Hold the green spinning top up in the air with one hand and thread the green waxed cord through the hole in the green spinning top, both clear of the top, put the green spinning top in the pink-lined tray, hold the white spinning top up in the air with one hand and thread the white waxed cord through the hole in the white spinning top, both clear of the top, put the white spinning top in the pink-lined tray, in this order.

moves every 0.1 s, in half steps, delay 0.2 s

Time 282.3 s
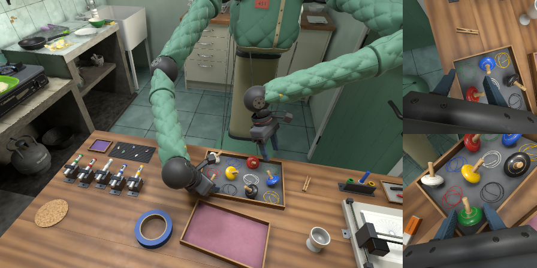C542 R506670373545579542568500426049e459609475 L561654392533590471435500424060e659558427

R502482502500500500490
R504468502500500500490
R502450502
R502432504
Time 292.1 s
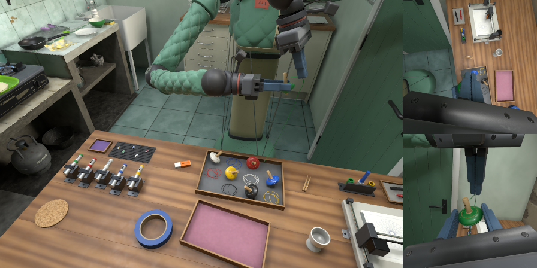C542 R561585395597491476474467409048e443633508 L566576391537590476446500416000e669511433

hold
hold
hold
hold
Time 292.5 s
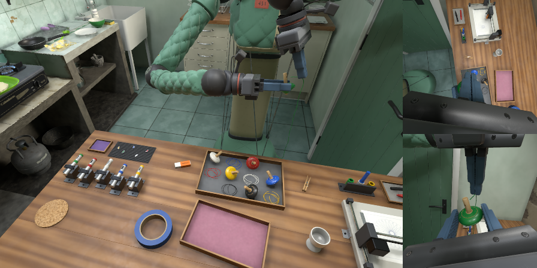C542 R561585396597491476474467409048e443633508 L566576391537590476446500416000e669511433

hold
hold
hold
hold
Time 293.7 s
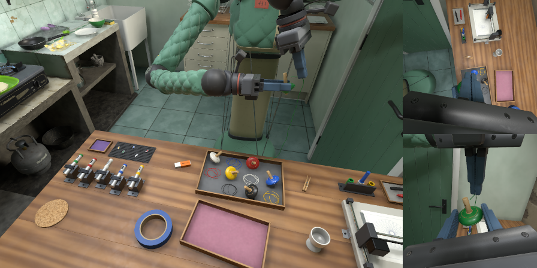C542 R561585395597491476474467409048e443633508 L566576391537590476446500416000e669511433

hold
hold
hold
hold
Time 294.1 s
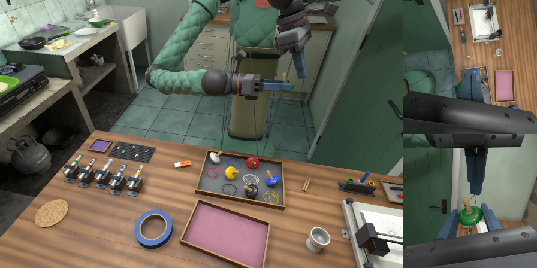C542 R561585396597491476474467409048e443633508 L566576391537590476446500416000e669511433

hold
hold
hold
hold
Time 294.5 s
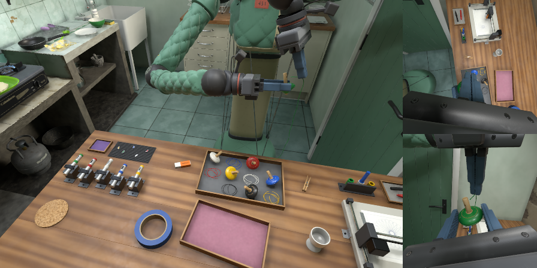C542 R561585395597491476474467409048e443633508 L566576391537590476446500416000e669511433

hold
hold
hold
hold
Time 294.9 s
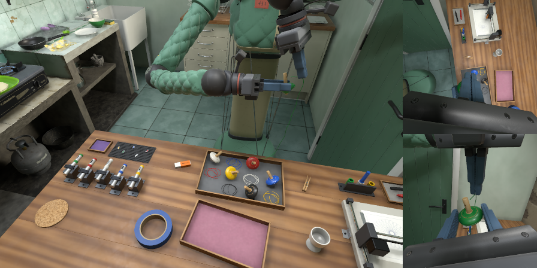C542 R561585396597491476474467409048e443633508 L566576391537590476446500416000e669511433

hold
hold
hold
hold
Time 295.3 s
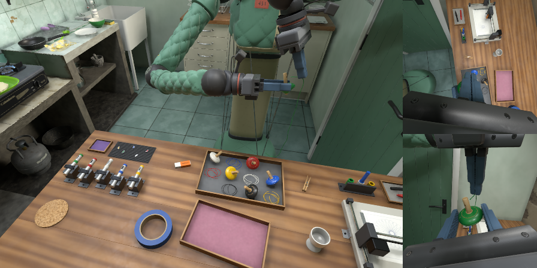C542 R561585395597491476474467409048e443633508 L566576391537590476446500416000e669511433

hold
hold
hold
hold
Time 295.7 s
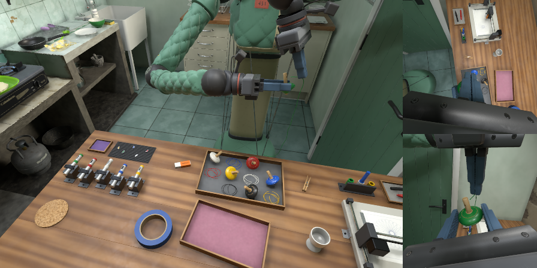C542 R561585395597491476474467409048e443633508 L566576391537590476446500416000e669511433

hold
hold
hold
hold
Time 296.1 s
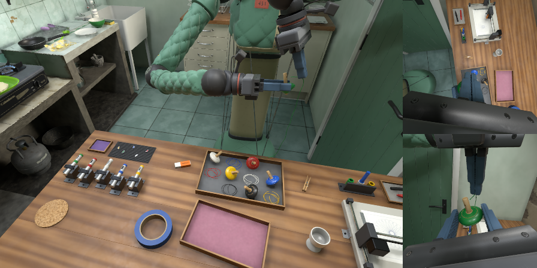C542 R561585396597491476474467409048e443633508 L566576391537590476446500416000e669511433

hold
hold
hold
hold
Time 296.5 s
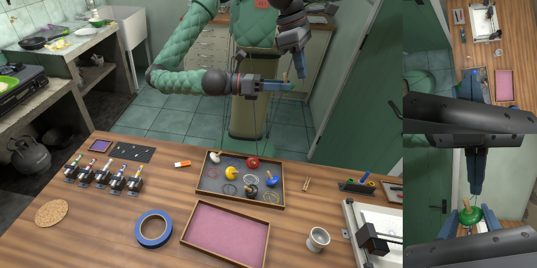C542 R561585395597491476474467409048e443633508 L566576391537590476446500416000e669511433

hold
hold
hold
hold
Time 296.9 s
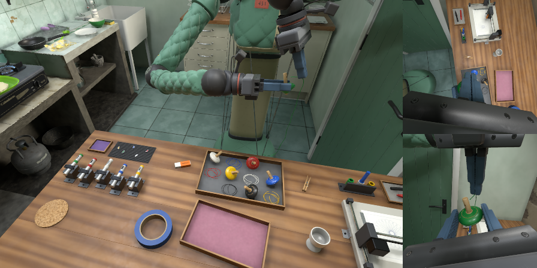C542 R561585396597491476474467409048e443633508 L566576391537590476446500416000e669511433

hold
hold
hold
hold
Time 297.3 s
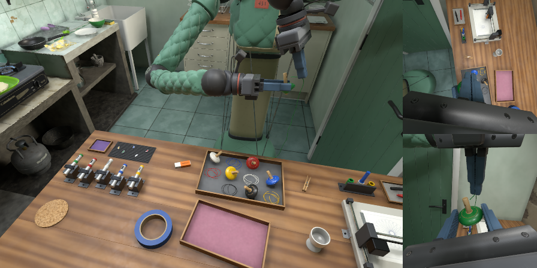C542 R561585395597491476474467409048e443633508 L566576391537590476446500416000e669511433

hold
hold
hold
hold
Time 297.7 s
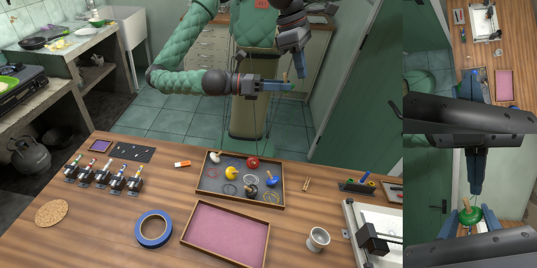C542 R561585396597491476474467409048e443633508 L566576391537590476446500416000e669511433

hold
hold
hold
hold
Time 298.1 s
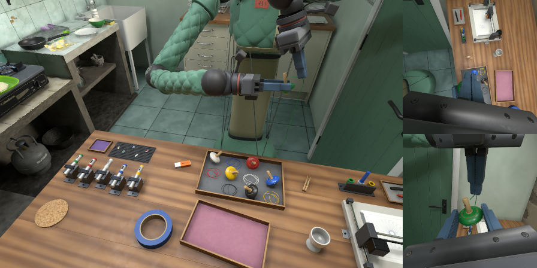C542 R561585395597491476474467409048e443633508 L566576391537590476446500416000e669511433

hold
hold
hold
hold
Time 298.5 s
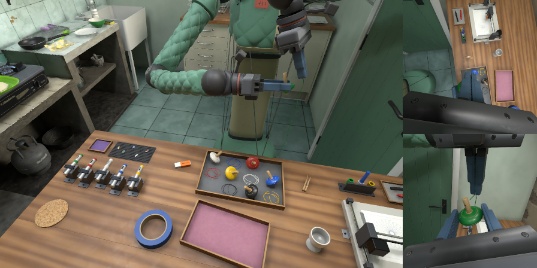C542 R561585395597491476474467409048e443633508 L566576391537590476446500416000e669511433

hold
hold
hold
hold
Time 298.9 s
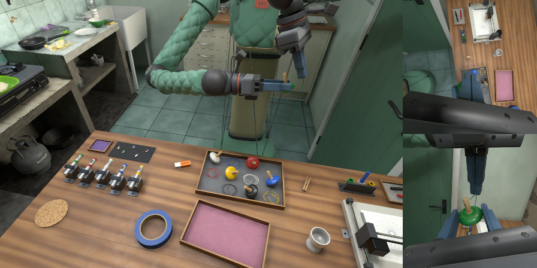C542 R561585396597491476474467409048e443633508 L566576391537590476446500416000e669511433

hold
hold
hold
hold
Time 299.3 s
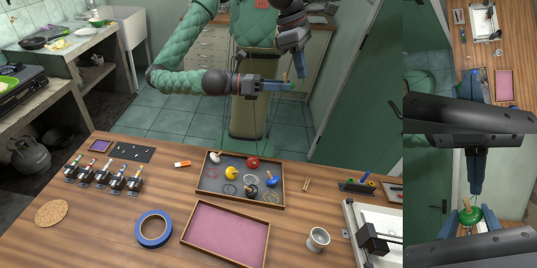C542 R561585395597491476474467409048e443633508 L566576391537590476446500416000e669511433

hold
hold
L500498504
L496498504
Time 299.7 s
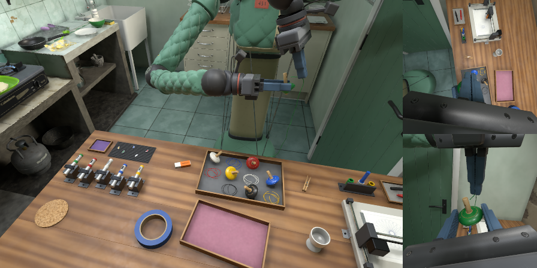C542 R561585396597491476474467409048e443633508 L566576391537590476446500416000e669511433

L494498506
L494498506
hold
hold
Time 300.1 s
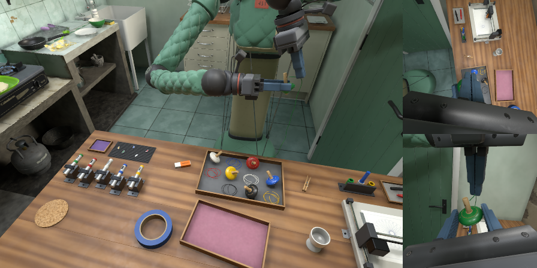C542 R561585395597491476474467409048e443633508 L565576392537590476446500416000e668511433

hold
hold
hold
hold
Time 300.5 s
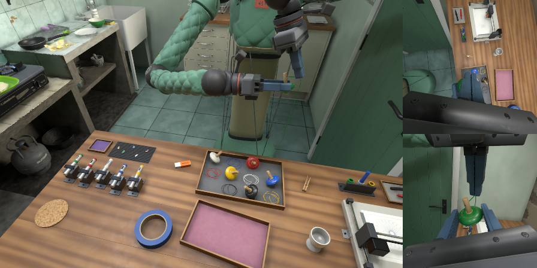C542 R561585395597491476474467409048e443633508 L565576392537590476446500416000e668511433

hold
hold
hold
hold
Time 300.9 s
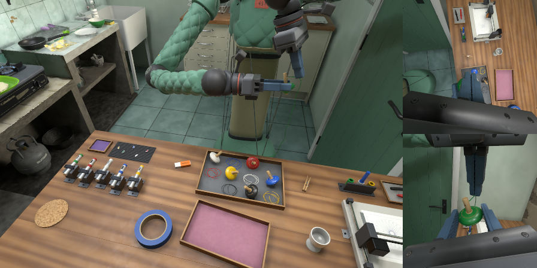C542 R561585396597491476474467409048e443633508 L565576392537590476446500416000e668511433

hold
hold
hold
hold
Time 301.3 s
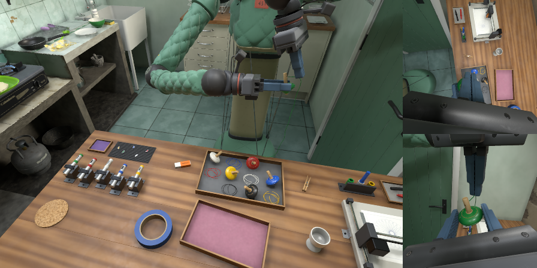C542 R561585395597491476474467409048e443633508 L565576392537590476446500416000e668511433

hold
hold
hold
hold
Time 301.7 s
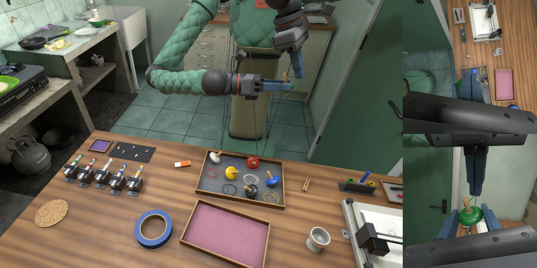C542 R561585395597491476474467409048e443633508 L565576392537590476446500416000e668511433

hold
hold
L500498506
L499500508
L497502508
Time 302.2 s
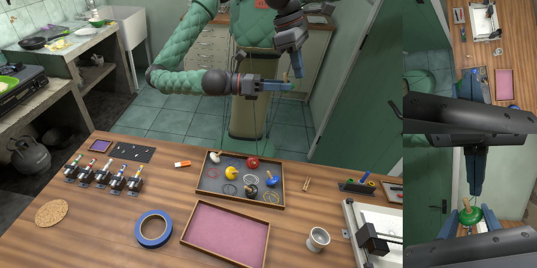C542 R561585395597491476474467409048e443633508 L565576392537590476446500416000e668511433

L497500508
L497500508498502498500e480496498
L497500508498504494500e474482500
R502496502 L495498510495506492500e464476501
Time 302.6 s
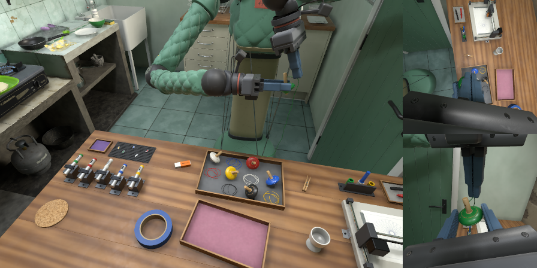C542 R561585395597491476474467409048e443633508 L564577393537590476445500416000e666511433

L493498511495508490500e460476501
L493500511493510489500e462486499
L495500508493510487500e462488499
L495498508493510487500e460488499
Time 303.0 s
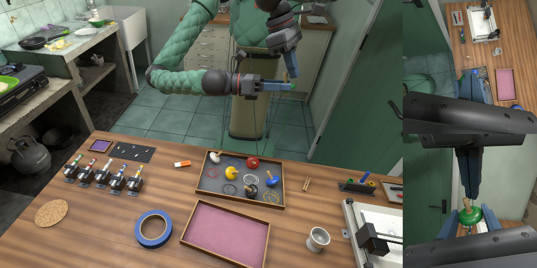C542 R561585395597491476474467409048e443633508 L562577395541587471442501419000e661504434

L496496506495508488500e466482503
hold
hold
hold
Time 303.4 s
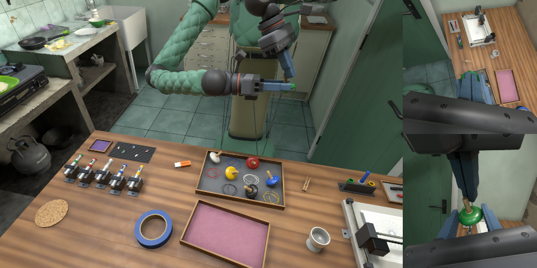C542 R561585395597491476474467409048e443633508 L560578396547581465437503423000e656499435

hold
L502498502
hold
hold
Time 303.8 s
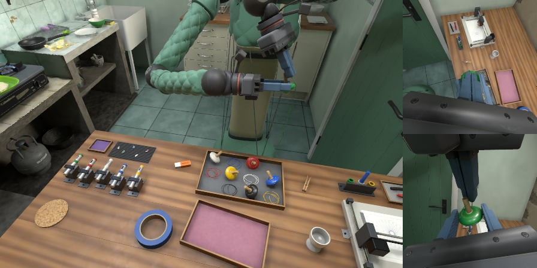C542 R561585395597491476474467409048e443633508 L561578396546581465437503423000e656499435

hold
hold
hold
hold
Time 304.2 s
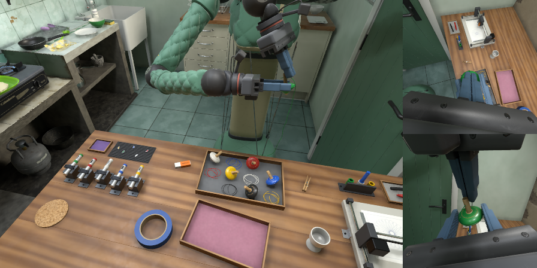C542 R561585395597491476474467409048e443633508 L560578396547581465437503423000e656499435

hold
hold
hold
hold
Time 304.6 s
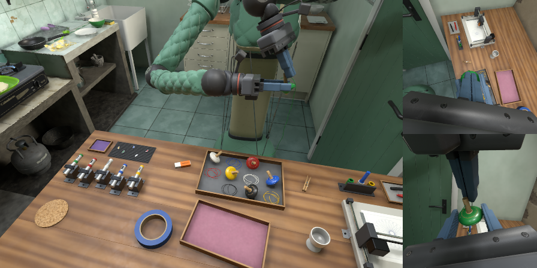C542 R561585395597491476474467409048e443633508 L560578396547581465437503423000e656499435

hold
hold
hold
hold
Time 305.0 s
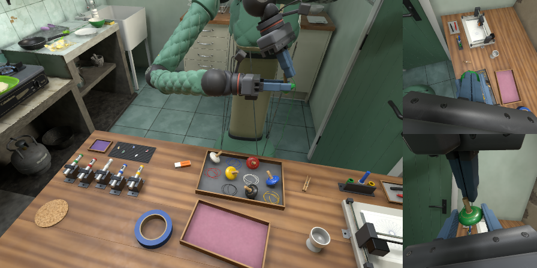C542 R561585395597491476474467409048e443633508 L560578396547581465437503423000e656499435

L502498502500500500509
hold
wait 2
L502496504
L500488506
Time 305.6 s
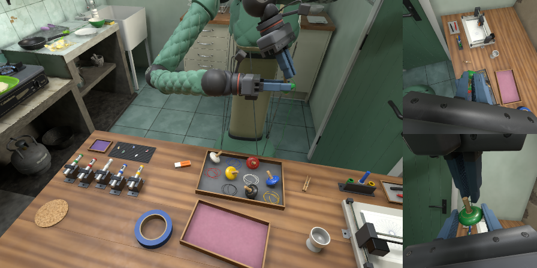C542 R561585395597491476474467409048e443633508 L560578396547581465437503423009e655499435

L497480508
L493474511e484494501
L489472511502500502503e478480506
L485472515511502509500e490490503
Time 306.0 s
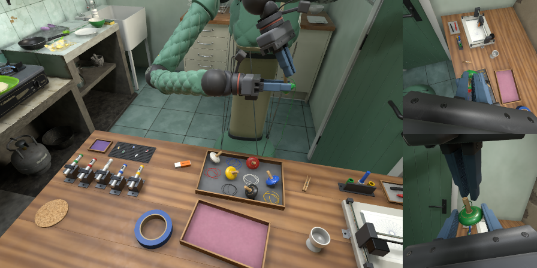C542 R561585395597491476474467409048e443633508 L559575397547581465437503423009e655497436

L481478520521504516500e506512496
L485490519528504520500
L487498515530504522500
L491512513530506524500
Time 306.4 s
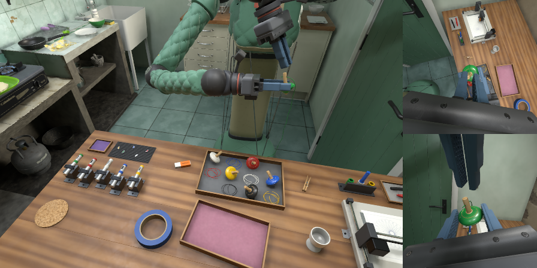C542 R561585396597491476474467409048e443633508 L555571400540588473435506425012e657496437

L495526512530506524500
L499530510522504518500
L502530506513502511500
L504526504506502506500
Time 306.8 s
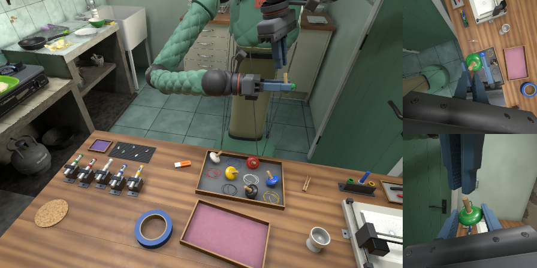C542 R561585395597491476474467409048e443633508 L553574402526596490431511428012e662504434

L506524504e497524492
L506520504e496516494
L506518502
L506510502
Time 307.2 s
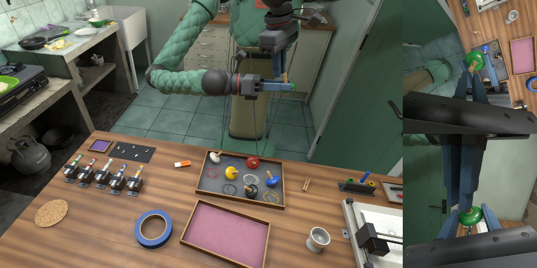C542 R561585395597491476474467409048e443633508 L554581402521598496429512430012e665510433

hold
hold
hold
L502496502500500500488
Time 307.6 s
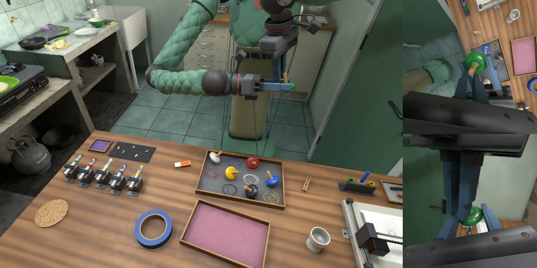C542 R561585395597491476474467409048e443633508 L554583402521598495429512430012e665511433

hold
hold
hold
L502498504
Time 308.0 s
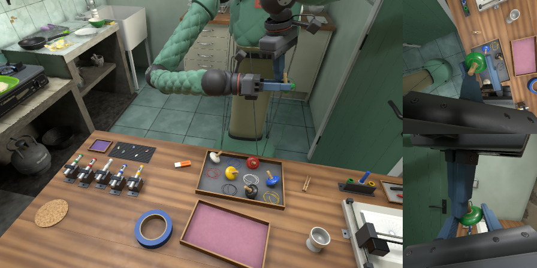C542 R561585395597491476474467409048e443633508 L554583402521598496429512430000e665511433

L503498510
L504498520
R499498492 L509494537
R496500480 L516490549
R493502462 L518490547
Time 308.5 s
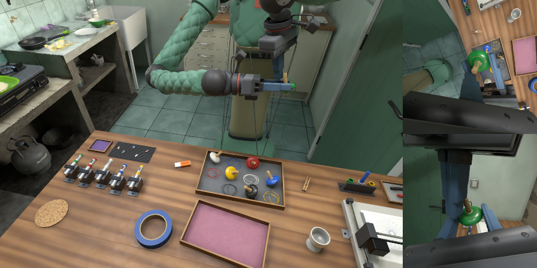C542 R561585395597491476474467409048e443633508 L555583406521598495429512430000e666511433

R488504449 L515492537e506500502
R483506441 L508496521
R483506441
R485506443
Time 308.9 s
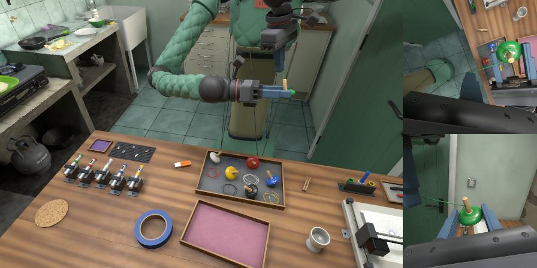C542 R558586385597491476475467409048e448633503 L557582413521598495429511430000e670509434

R485504443
R488502455
R494500468
R499500484
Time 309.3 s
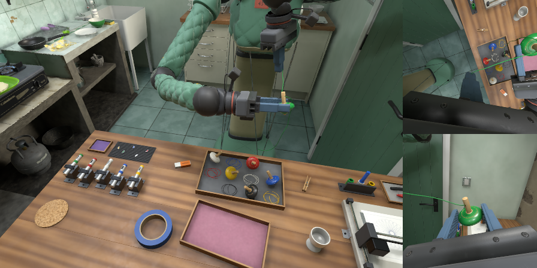C542 R554588373597491476475467409048e453631496 L557582413521598496429512430000e669509434

L502496504
hold
hold
hold
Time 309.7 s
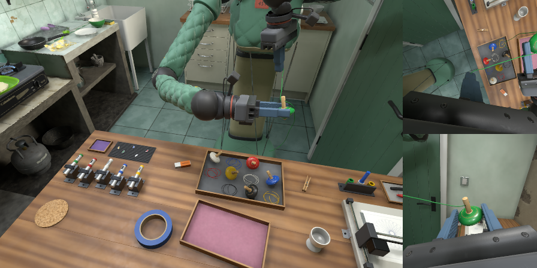C542 R554588370597491476475467409048e454631495 L557582413521598496429512430000e670509434

hold
hold
hold
hold
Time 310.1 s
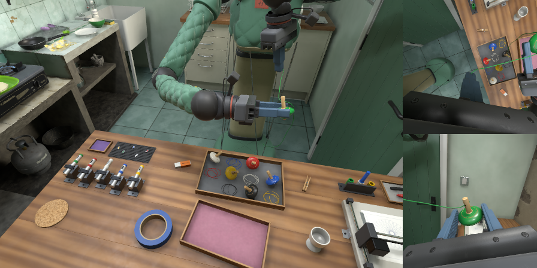C542 R554588370597491476474467409048e454631495 L557582413521598496429512430000e670509434

hold
hold
hold
hold
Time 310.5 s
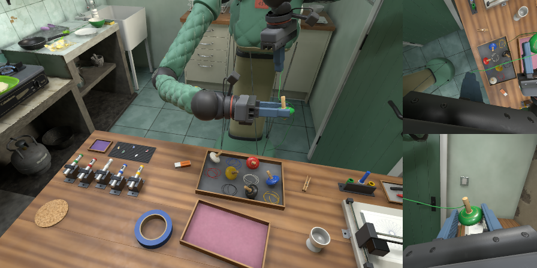C542 R554588370597491476474467409048e454631495 L557582413521598496429512430000e670509434

hold
hold
hold
hold
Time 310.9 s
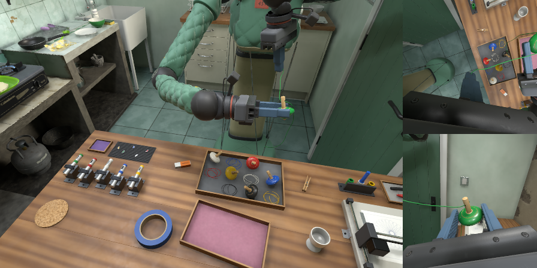C542 R554588370597491476474467409048e454631495 L557582413521598496429512430000e670509434

hold
hold
hold
hold
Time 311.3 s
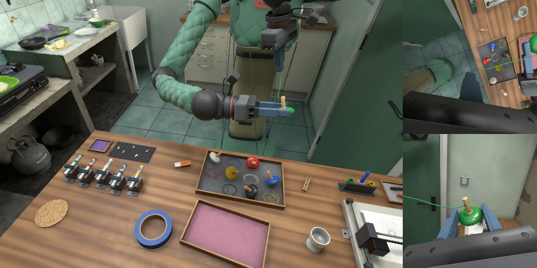C542 R554588370597491476474467409048e454631495 L557582413521598496429512430000e670509434

hold
hold
hold
hold
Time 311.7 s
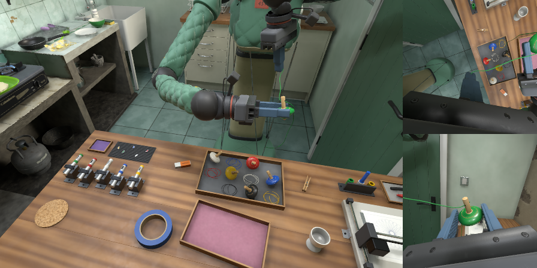C542 R554588370597491476474467409048e454631495 L557582413521598496429512430000e670509434

hold
hold
hold
hold
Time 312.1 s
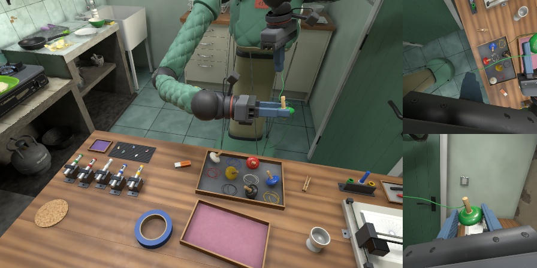C542 R554588370597491476474467409048e454631495 L557582413521598496429512430000e670509434

hold
hold
hold
hold
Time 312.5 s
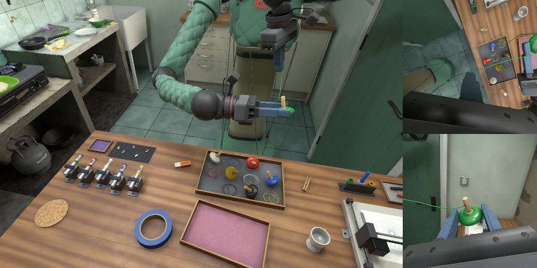C542 R554588370597491476474467409048e454631495 L557582413521598496429512430000e670509434

hold
hold
hold
hold
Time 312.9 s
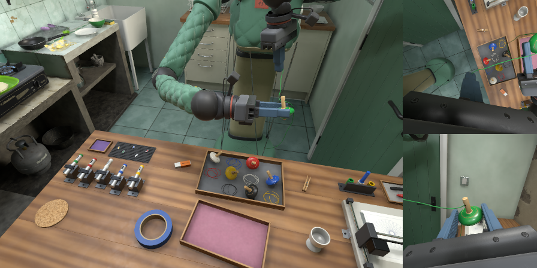C542 R554588370597491476474467409048e454631495 L557582413521598496429512430000e670509434

hold
hold
hold
hold
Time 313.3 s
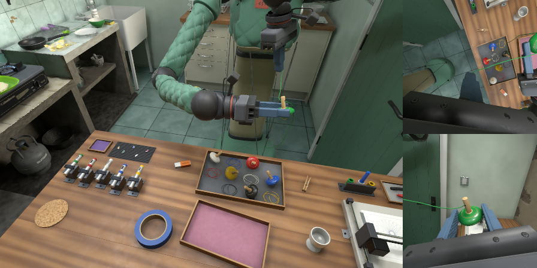C542 R554588370597491476474467409048e454631495 L557582413521598496429512430000e670509434

hold
hold
hold
hold
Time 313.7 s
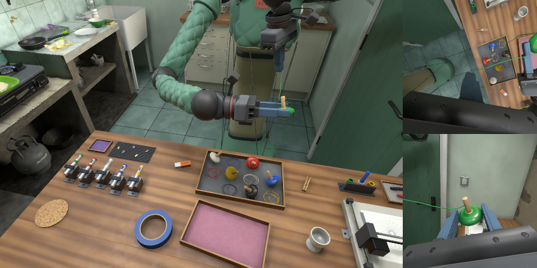C542 R554588370597491476474467409048e454631495 L557582413521598496429512430000e670509434

hold
hold
hold
L502496502500500502530
